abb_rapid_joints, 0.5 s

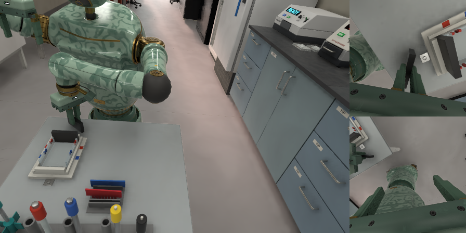R joints 139 40 -67 124 -97 138 -135, 341 -153 276, 0 0 -100, 0 -100 0, 110. L joints 112 25 -90 121 -122 108 -51, 432 57 43, 0 0 -100, 92 -38 1, 11. Torso joints 142. Base. Camera 955 480 559, -79 -10 -60, -22 97 13
T_ROB_R: MoveAbsJ [139.5,39.9,-66.8,124.5,-96.7,137.9,-135.2], vmax, fine, tool0;
T_ROB_R: g_MoveTo 110.0;
T_ROB_L: MoveAbsJ [112.3,25.0,-90.3,121.1,-122.1,108.4,-51.2], vmax, fine, tool0;
T_ROB_L: g_MoveTo 11.1;
Set_torso [142.0];
Set_base [0.0,0.0,0.0];

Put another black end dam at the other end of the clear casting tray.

T_ROB_R: MoveAbsJ [139.1,40.0,-66.9,124.6,-96.9,137.6,-135.1], vmax, fine, tool0;
T_ROB_L: MoveAbsJ [119.0,25.8,-85.7,114.1,-116.8,115.2,-56.3], vmax, fine, tool0;
T_ROB_L: g_MoveTo 8.2;
Set_torso [143.6];
